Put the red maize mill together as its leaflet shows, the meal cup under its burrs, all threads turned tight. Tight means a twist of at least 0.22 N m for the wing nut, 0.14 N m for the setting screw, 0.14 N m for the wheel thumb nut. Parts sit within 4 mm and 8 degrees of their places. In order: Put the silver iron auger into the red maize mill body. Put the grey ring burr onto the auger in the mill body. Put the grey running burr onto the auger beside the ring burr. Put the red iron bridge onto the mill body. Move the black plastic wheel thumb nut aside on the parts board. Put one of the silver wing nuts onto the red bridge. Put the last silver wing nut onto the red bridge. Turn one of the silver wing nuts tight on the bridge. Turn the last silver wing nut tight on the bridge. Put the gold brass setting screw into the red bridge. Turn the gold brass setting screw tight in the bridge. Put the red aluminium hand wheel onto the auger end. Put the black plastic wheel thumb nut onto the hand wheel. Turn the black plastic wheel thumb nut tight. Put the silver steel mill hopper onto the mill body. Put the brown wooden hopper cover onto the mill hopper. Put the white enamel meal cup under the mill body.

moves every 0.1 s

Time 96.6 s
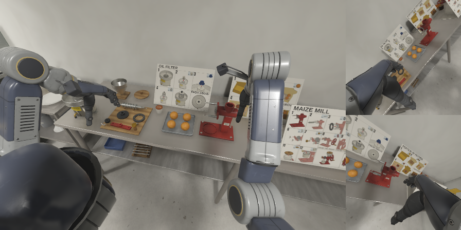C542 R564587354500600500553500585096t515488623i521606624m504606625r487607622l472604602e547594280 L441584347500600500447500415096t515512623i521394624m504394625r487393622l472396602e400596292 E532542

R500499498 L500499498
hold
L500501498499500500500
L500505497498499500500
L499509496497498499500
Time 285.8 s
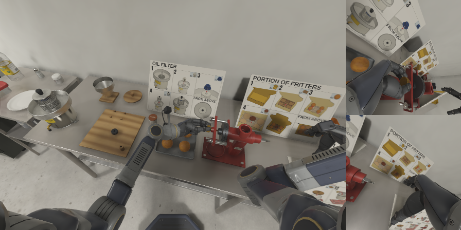C550 R620614311500600500543500590096t515488623i521606624m504606625r487607622l472604602e565622282 L539634343597501474477459412018t522468623i524436624m504435624r490460558l479461553e450632262 E500550

hold
Lt492473489
Lr499499499l500499499
Lt496481493i499510497m501510496
Lt498494498i500503499m500503499r501500500
Lt500501500i500499500m500499500r501501501l500501501
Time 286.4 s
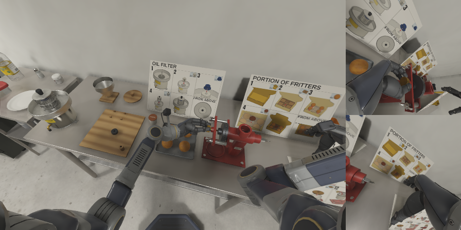C550 R620614311500600500543500590096t515488623i521606624m504606625r487607622l472604602e565622282 L538634344597501475477462411019t523469623i524436624m504435625r491458557l478459551e450633261 E500550

Lt500502500i500498500m500498500
L499499499t500503500i500496500m500497500
Lm500497500
Li500499500
Lt497503500i500499500m501499500r500501502l501500502
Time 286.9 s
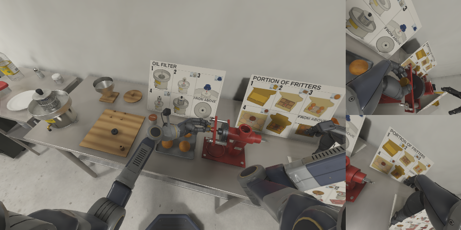C550 R620614311500600500543500590096t515488623i521606624m504606625r487607622l472604602e565622282 L538634344597501475477462410026t523472623i524432625m504431625r491459557l478460552e450633261 E500550

L499500499497500500500t495503501i500499501r499499504l500500503
L500499499483501504500t494503501i500498501m501499500r499500504l500501503
L500499499469501508500m501499500r500501504l501502503
L499500500463500510500t497501500r500502503l501501503
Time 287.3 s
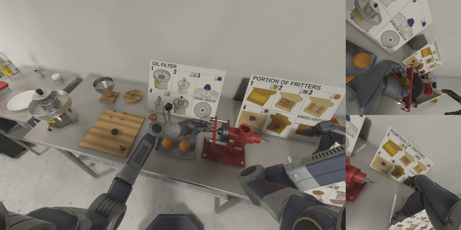C550 R620614311500600500543500590096t515488623i521606624m504606625r487607622l472604602e565622282 L539634344597500474478446419031t517476624i524431625m505430625r490459561l478461555e451632265 E500550

L498500500466500509500r500500502
L499499499480500506500r500500502l500500502
L499499499493500502500
Lr500500502l500500501
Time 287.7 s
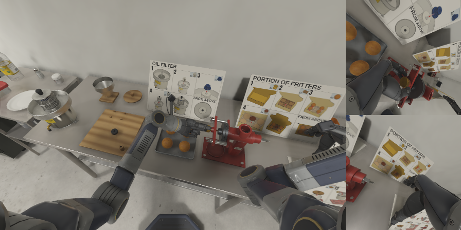C550 R620614311500600500543500590096t515488623i521606624m504606625r487607622l472604602e565622282 L538634344597500474486417446031t515476624i524430625m506430625r490460565l479462559e452629272 E500550

Lt500495500i500505500m500504500l500499501
Lt500492500i500508500m500508500
Lt500491498i499505499m500504499r500499499l500499500
Lt501481494i498509497m500508497r500500497l500500498
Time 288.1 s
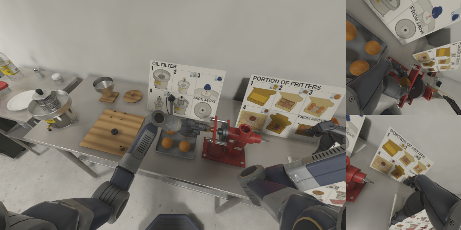C550 R620614311500600500543500590096t515488623i521606624m504606625r487607622l472604602e565622282 L538634344597500474486417446023t515472624i524435626m506433625r490460566l479461559e452629272 E500550

Lt503470488i498514495m500513494
Lt504470488i498514495m500514494r500500497l501500497
L499500499504500499500t504469487i498516494m499516493r500500497
L499499499518500495500i497516495r500500497l501499498
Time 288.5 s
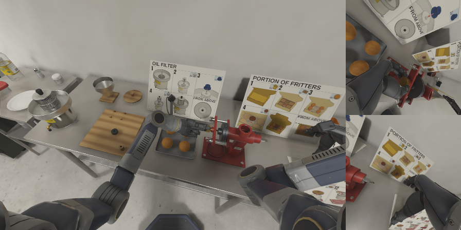C550 R620614311500600500543500590096t515488623i521606624m504606625r487607622l472604602e565622282 L539634344597500474486417446020t515470624i524436625m506434625r490460562l479461557e452629272 E500550

L499499499531500492500i497515495r500500497l500499498
L499499499537500490500t501470487m501515494r500500497l500500498
L499498499534499491500l500500498
L498499499521499495500t496471488i498516494r500499498l500499498
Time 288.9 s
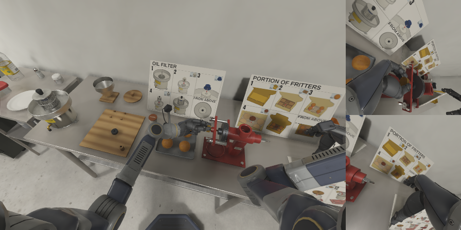C550 R620614311500600500543500590096t515488623i521606624m504606625r487607622l472604602e565622282 L539634344597500474477456413017t522468623i523437625m505435624r491460559l479460554e450632262 E500550

hold
Lt492472488i498515495l500499498
Lt492472488i498513496r499499499
Lt496480493i499509497m500510496
Lt498494498i500502499m500503499r500500501l500500501
Lt501501500i500499500m500499500r501501501
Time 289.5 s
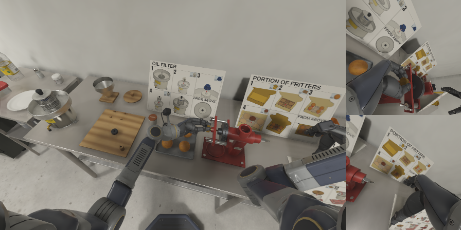C550 R619614311500600500543500590096t515488623i521606624m504606625r487607622l472604602e565622282 L538634344597501475477462410017t522468623i524438625m506434625r490459557l478459551e450633261 E500550

Lt501502500i499497500m500498500
Lt500503500i499497500m500497500
Lt499505500i500496500m500496500
Lt495509500i500492500m500494500r500501502l500500502
